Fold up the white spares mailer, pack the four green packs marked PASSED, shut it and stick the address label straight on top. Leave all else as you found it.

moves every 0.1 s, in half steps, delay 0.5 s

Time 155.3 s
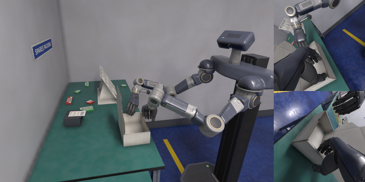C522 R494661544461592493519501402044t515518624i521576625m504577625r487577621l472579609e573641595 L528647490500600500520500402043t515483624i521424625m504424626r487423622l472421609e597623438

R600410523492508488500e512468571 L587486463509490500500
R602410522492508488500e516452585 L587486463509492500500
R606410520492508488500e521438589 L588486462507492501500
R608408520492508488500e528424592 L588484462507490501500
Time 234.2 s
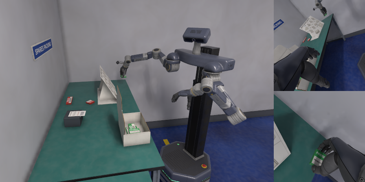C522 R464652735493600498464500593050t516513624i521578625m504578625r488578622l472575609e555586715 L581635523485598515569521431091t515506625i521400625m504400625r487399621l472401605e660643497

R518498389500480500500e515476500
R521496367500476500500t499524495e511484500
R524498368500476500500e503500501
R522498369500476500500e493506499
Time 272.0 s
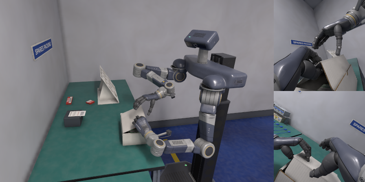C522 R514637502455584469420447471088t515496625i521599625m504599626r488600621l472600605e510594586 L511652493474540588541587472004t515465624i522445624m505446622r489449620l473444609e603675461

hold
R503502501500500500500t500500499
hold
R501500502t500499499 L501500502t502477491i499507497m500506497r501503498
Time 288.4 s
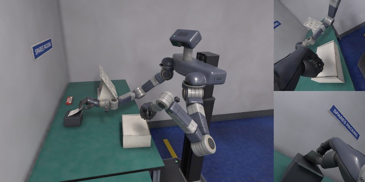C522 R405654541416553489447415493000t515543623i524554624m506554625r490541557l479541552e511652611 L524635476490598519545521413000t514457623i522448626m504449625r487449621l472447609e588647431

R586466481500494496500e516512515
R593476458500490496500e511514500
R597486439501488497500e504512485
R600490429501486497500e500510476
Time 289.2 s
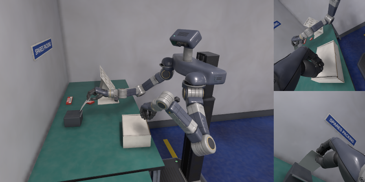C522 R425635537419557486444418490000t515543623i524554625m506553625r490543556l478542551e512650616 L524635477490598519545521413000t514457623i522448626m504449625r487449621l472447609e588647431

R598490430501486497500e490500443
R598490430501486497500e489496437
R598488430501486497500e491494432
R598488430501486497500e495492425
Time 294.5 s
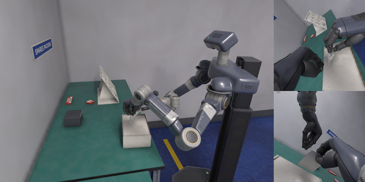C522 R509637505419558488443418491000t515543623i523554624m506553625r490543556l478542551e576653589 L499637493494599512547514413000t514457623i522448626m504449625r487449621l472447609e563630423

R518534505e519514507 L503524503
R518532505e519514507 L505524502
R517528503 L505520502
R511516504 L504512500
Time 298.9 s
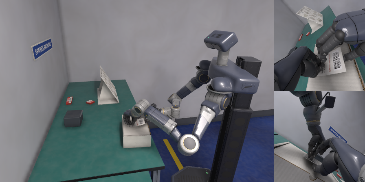C522 R513655506419557488443418491037t515517624i524569625m506569625r490541564l478540558e584659591 L499661502492599513547515413000t513454621i523450626m503449625r487449621l472447609e568643427

Rt500503500
R505498502
R521498504
R540496506t500501501
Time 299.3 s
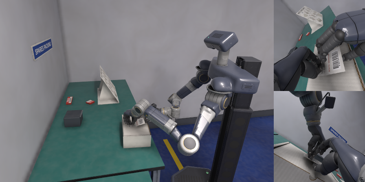C522 R513655506419557488443418491033t515521624i524569625m506569625r490541566l479540559e584659591 L499661502492599513547515413000t512455621i522452625m503449625r487449621l472447609e568643427

R551494506
R554490508e519510509 L503502501i500499500m500497502
R551474521499500498500t499500500e517506519 L503494501
R540454541499502494500t499499499e515502524 L503482501
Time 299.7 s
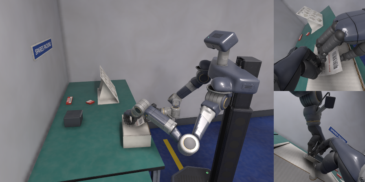C522 R513655506419558488443418491029t515525624i524569625m506569625r490540566l479539560e585660592 L499661502493599513547515413000t512456620i523450625m503449625r487449621l472447609e568643427

R515444563503506481500e503494525 L503472503
R494440579503510468500e485482520 L505470502
R482440587502510462500e467470515 L517478503m500501500
R480442586504510461500t500499500e455460512 L530486504
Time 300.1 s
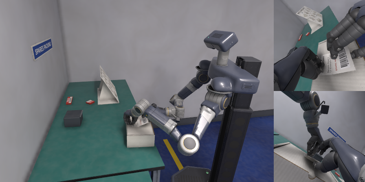C522 R522654507419557488443418491028t515526625i524569625m506569625r490540566l479539560e589662593 L499661502493599513547515413000t513457621i523450626m503450624r487449621l472447609e568643427

R481442585504510461500e445448509 L539492504
R484444577502510462500e445442509 L540496506t501499501
R491466548502506475500 L526512504i500498501m501501499
R498488516 L512528501
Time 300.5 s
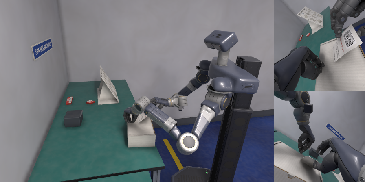C522 R525643520427568491432427493029t515525624i524569625m506569625r490540566l479539560e589661598 L500656502493599512547514413000t512458621i522452625m503448626r487449621l472447609e567641427

L504534500t501499500
Rt501500500 L503528501
L503496501m500502499
R503500501 L507464501e485478491
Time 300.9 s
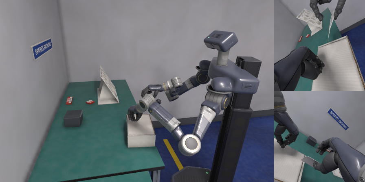C522 R522632539450586498414450497030t515524624i524569625m506569625r490540566l479539560e579650600 L507654503493599513547514413000t512458621i522452625m503448626r487449621l472447609e570642425

L526462504t500499500i500501500
L546476505
L542500505
L528522503i499501500
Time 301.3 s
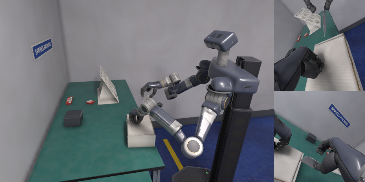C522 R521630541453588499412453498030t515524624i524569625m506569625r490540566l479539560e577648601 L508661503493599513547514413000t512457622i523450626m504448626r487449621l472447609e573646426

Rt500501500 L514534502
L505536502
L503522501t500498500
L503502501
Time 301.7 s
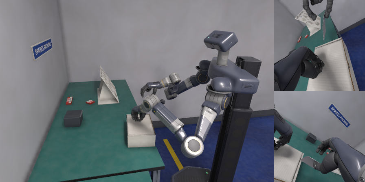C522 R521630541453588499412453498030t515524624i524569625m506569625r490540566l479539560e577649601 L513654504493599513547514413000t512457622i523450626m503448626r487449621l472447609e573644424

L502476499
Rt499500500 L502446499e470464492
L504426498i499502499e466452487
L506424489
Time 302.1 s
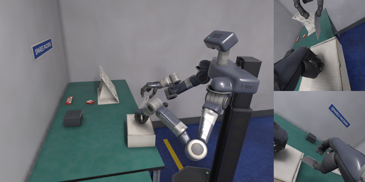C522 R521630541453588499412453498029t515525624i524569625m506569625r490540566l479539560e577649601 L516661504493599513547514413000t512457622i522450626m503448626r487449621l472447609e578649425

Rt500499500 L515430460
L523436428
L528440411
L530444405e538478459
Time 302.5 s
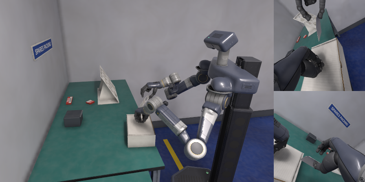C522 R521630540453588499412453498029t515525624i524569625m506569625r490540566l479539560e577649601 L516656504493599513547514413000t512456622i522450626m503448626r487449621l472447609e575646424

L529448404e539476460
L527450409e535478467
L519468445
hold
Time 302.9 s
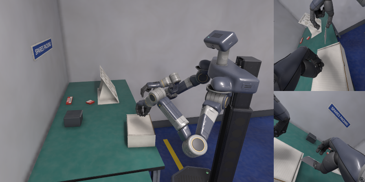C522 R521630541453588499412453498030t515524624i524569625m506569625r490540566l479539560e577649601 L519640495493599513547514413000t512456622i521450625m503448626r487449621l472447609e574639419

L502498499
hold
hold
L503500501
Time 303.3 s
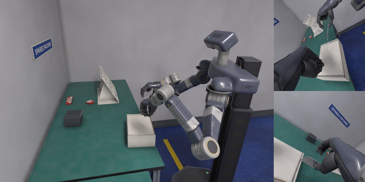C522 R521630540453588499412453498030t515524624i524569625m506569625r490540566l479539560e577649601 L525629475493599513547515413000t512456622i521450625m503448626r487449621l472447609e583634410

Rt501501500
R504500500
hold
hold
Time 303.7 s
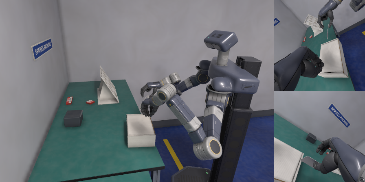C522 R521630541453588499412453498030t515524624i524569625m506569625r490540566l479539560e577649601 L526627472493599513547514413000t512456622i521450625m503448626r487449621l472447609e584634410

hold
R510498478498498510500i500496500m500495500
R516498453497496519500
R520498443499494522500i500496500m500495500
R518498443499494522500i500496500m500494500
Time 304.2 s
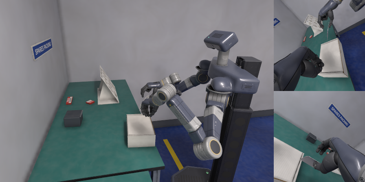C522 R521630540453588499412453498029t515525624i524569625m506569625r490540566l479539560e577649601 L526628472493599513547514413000t512456622i521450625m503448626r487449621l472447609e584634410

R518498443499494522500i500496500m500495500e496506482
R518500443499494522500i500496500m500494500e495502480
R518500443497494523500t499500500i500495500m500494500e496504477
R518500443496492521500i500495500m500494500
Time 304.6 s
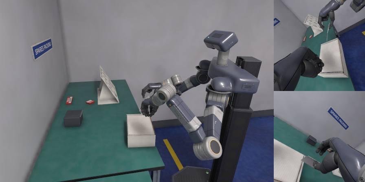C522 R523630535447585497415447497026t515525624i524566625m506566626r490540566l479539560e577650598 L526628472493599513547514413000t512456622i521450625m503448626r487449621l472447609e584634410

R517498444498492521500i500495500m500494500
R516498449498494521500i500495500m500495499
R512500468499496513500i500495500
Ri500495500m500498500
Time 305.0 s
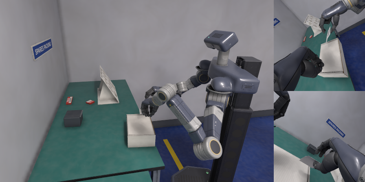C522 R526630522434575494426433494020t516525624i524562625m506560626r490540566l479539560e576651593 L526628472493599513547514413000t512456622i521450625m503448626r487449621l472447609e584634410

R503498503498500501500t501505499i499499499m500499499
R502498504t501510498i499499498m500497498r500501498l500501498
Rt501514497i498497498m500495497r500500497l501500497
Rt501513497r500500497l501500497
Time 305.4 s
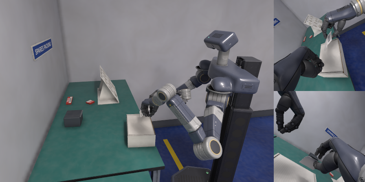C522 R528629511424564490436424491015t515525624i524557625m506553626r490540566l479539560e576652587 L526628472493599513547514413000t512456622i521450625m503448626r487449621l472447609e584634410

Rt501509498i499496499m500496499r500500497l501501497
Ri499496499m499496499r500500497l501500497
R502498504t500507498i499495498m499495498r500500497l500500498
Rt500508498i499495499m499494498r500500497l500500498
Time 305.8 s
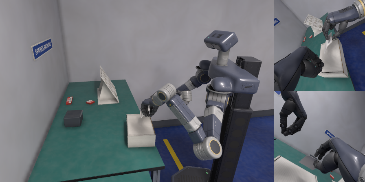C522 R529629508422561489439421492007t515529624i523552624m506550624r490540566l479539559e576653587 L526628472493599513547514413000t512456622i521450625m503448626r487449621l472447609e584634410

Rl500500498
Ri500495499r500501497l500501498
Rt501510497i499494498m500494497l500501498
R493506499503498501500t501511497 L487506524
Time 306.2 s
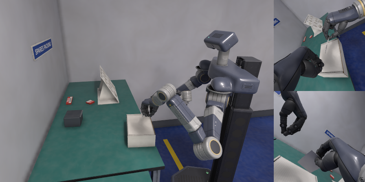C522 R529629508422561489439421492000t516536622i522550624m506547624r490540562l479540555e576653587 L526628472493599513547514413000t512456622i521450625m503448626r487449621l472447609e584634410

R476516495508496503500i499495498r499501499l500501499e497492517 L460520562
R463524495511494506500l500501499e495490524 L441530588
R458528495512492508500e498490525 L434532598
R460526494511492506500m498494497r500501499 L436532597500502500500
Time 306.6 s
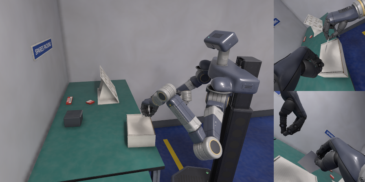C522 R529629508422561489439421492000t516536623i522549624m506546624r490540559l479540553e576653587 L526628472493599513547514413000t512456622i521450625m503448626r487449621l472447609e584634410

R464524492511494506500 L438532596
R474530492509494505500 L454530573
R488540499 L481526535
R503544501 L500524509
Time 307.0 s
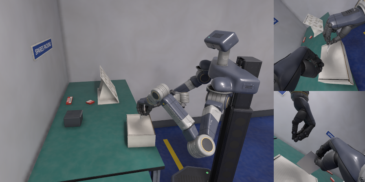C522 R524632507421560490441420486000t516536623i523548625m507546624r490541557l478541551e575651590 L518632483494599513547514413000t512456622i521450625m503448626r487449621l472447609e576633414

R515540500501500502500e514514507 L505522502e510512498
R519536503 L504522500
R518534505 L503524501
R518534505 L505524502
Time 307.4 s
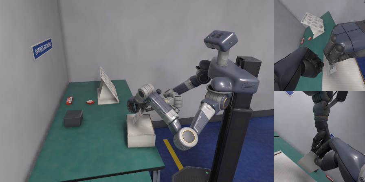C522 R516638505419558491446419476000t516536624i523548624m506546625r490542556l478541551e575650593 L505639502495599512546513412000t512456622i521450625m503448626r487449621l472447609e563632425

R519532503 L505522502
R514524502 L504516500
R507510501 L503508501
hold
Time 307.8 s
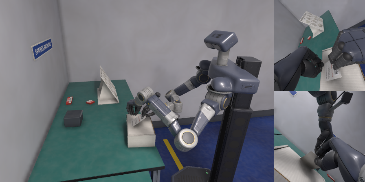C522 R517648505418557491447419475000t516536624i523548624m506546625r490542556l478541551e579653595 L504644503494599513546514412000t512456622i521450625m503448626r487449621l472447609e564635425

hold
hold
hold
L507522501
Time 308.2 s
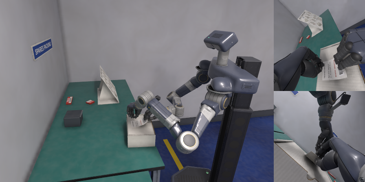C522 R520654506418557491446419476000t516536624i523548624m506546625r490542556l478541551e583657596 L505649503494599513546514412000t512456622i521450625m503448626r487449621l472447609e566638425

L512544501
L512548503
Rm499493496r500501500 L510540502e520520500
L507532501
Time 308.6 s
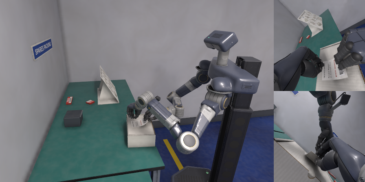C522 R520655506418557491446419475000t516536624i523548624m506546625r490542556l478541551e583657596 L505650503494599513546514412000t512456622i521450625m503448626r487449621l472447609e566639425

L503524501
L503520501
Rt500513495
Li500501500
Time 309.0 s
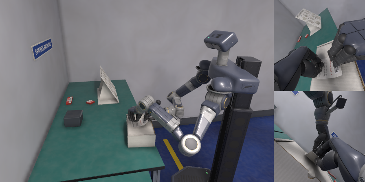C522 R520655506418557491446419475000t516536624i523548624m506546625r490542556l478541551e583657596 L506657504494599513546514412000t512456622i521450625m503448626r487449621l472447609e570644426

hold
Rt500509497i499496499m500495497 L504518498
Rt500503499i500499500m500498499 L504520498
Rt500499500i500501500m500501500 L504524498
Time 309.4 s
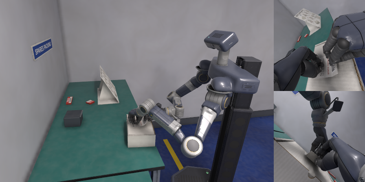C522 R520655506418557491446419475000t516535624i523548624m505545624r490543556l478541551e583657596 L507660504493599514546516413000t511456622i521451625m503448626r487449621l472447609e572645426

Rt500498500i500503500m500502500 Lt502491498i500503499m501504499
Rt500498500i500504500m500504500 L502524499t505476489i499512494m501508496
Rt500497500i500505500m500505501 Lt507464479i498520490m501512494
Rt499489499i500515500m500519501r500499502l500500503 Lt507464478i496520489m501512494
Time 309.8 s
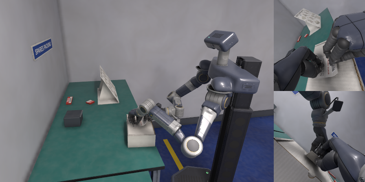C522 R520655506418557491446419475000t516536623i523548625m505545624r490543556l478541551e583657596 L507661504493599514546516413000t511457622i521452625m503448626r487449621l472447609e572646426

Rt498487499i501517501m501520501r500498506l500499503 L505522498t506471481i495514492
Rt498488499r500499504l501498506 Lt507475483i498515491
Rt497493499l500499504
R505498502t496496500i500503500m501503500r500498503l500500503 Lm503510496
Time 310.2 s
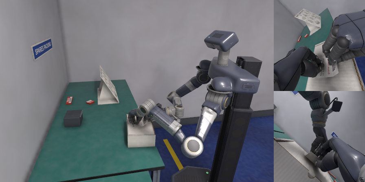C522 R520655506418557491446419475002t516531624i523550625m504547624r490543556l478541551e583657596 L506661504492599514546516413000t512454622i523452625m504448625r487449621l472447609e572646426

R514498502r500498504l500500502 Lt508475484
R521498504t496499500 Lt507476484
R528496505t495500499r500500502e504502505 L505522496497500497500t505483490i500510493m502508497
R533494505r500501501l501500501e503502503 Lt503490496i500506496m501506499
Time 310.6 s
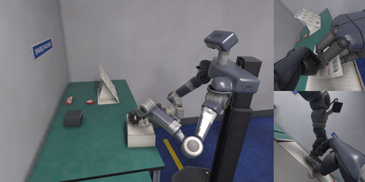C522 R520655506418557491447419476033t517518624i524567625m505567625r490541561l478540554e583657596 L507661504492599514546516412000t513444618i521456623m502450624r487449621l472447609e572646426

R534494502t496500499r500501501 L501520497t502498501i501501498m500503501
R531494501 Lt500506504i502496501m500501502
R523496503t497500500r500500501l500499501 Lt498511505i501494502m500497503
Lt498511504
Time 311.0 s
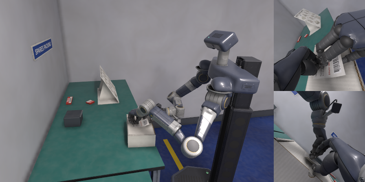C522 R522655506418557491447419476038t516517624i524569625m506569625r490539564l478540558e584657596 L506661504492599514546516412000t513444618i520457622m503449624r487449621l472447609e572646426

Rt502503501 Lt497511503i502496502
Rt503506501 Li502496502
Rt503507500 Lt496511503i502496503m499497504
Li503496503
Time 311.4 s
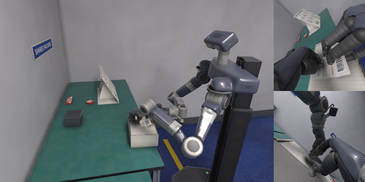C522 R526655507418556491447419476037t514518624i524570625m506569625r490540566l479540559e585658596 L507661504492599513546515412000t514444620i522456621m504453622r487449621l472447609e573646426

R497502499 Lt495510503i503495503m499496504
hold
R497502499 Li503495503
Lt494509502i504495503
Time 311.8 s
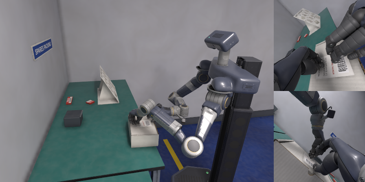C522 R528655507418557491447419476035t514520624i524570625m506569625r490540566l479539560e585658596 L507661504492599513546515412000t515445620i523455622m504452622r487449621l472447609e572646426

Li504494503
hold
Lt493508502i504493502m498496503
hold
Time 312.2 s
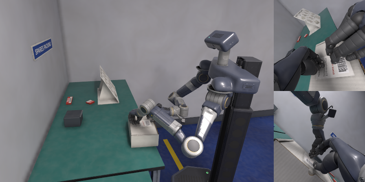C522 R528655507418557491446419476030t515524624i524570625m506569625r490540566l479539560e585658596 L507661504492599513546515412000t514446620i523456622m504453623r487449621l472447609e572646426

hold
R521498502 L501512497m499495504
R553496505 L501498497
R570508510497502497500e525516502 L502484499499498498500
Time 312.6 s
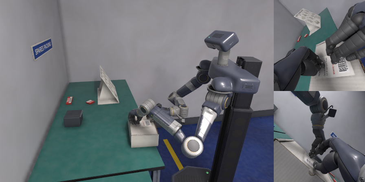C522 R528655507418557491446419475030t515524624i524570625m506569625r490540566l479539560e585658596 L507661504492599513546515412000t514447620i524456623m503453623r487449621l472447609e572646426

R569524513491506495500 L503470501i502498501
R554544513486512493500 L505462502500498500500
R536564512481516491500 L505462502
R515570509483512492500 L503464501500498500500i499501500
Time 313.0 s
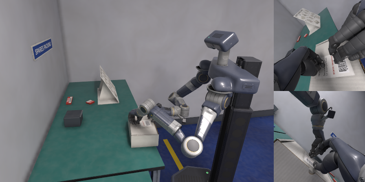C522 R531655507418557491446419475030t515524624i524570625m506569625r490540566l479539560e586659596 L507661504493599513546515412000t514447619i525454623m503454623r487449621l472447609e572646426

R495562504491506495500 L501466502i497501500
R483542501 L503476501
R475518498 L503488501i498501500
R472504497
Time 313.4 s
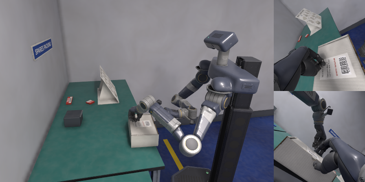C522 R544662509420560491442420485030t515524624i524570625m506569625r490540566l479539560e593664596 L507655504494599513547514413000t514448620i528450625m503453624r487449621l472447609e570643425

R471500498 Lt494508502
R471500498e484492498
R471500498
R471498498 Lt494507502m498495503
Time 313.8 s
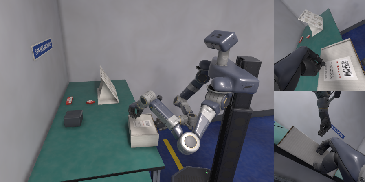C522 R542673510422561490439421493030t515524624i524570625m506569625r490540566l479539560e597666596 L507649504494599512548514413000t514448620i526450626m503453624r487449621l472447609e567640425

R471498498
R479500498
Rm501501500 Lm499495502
hold
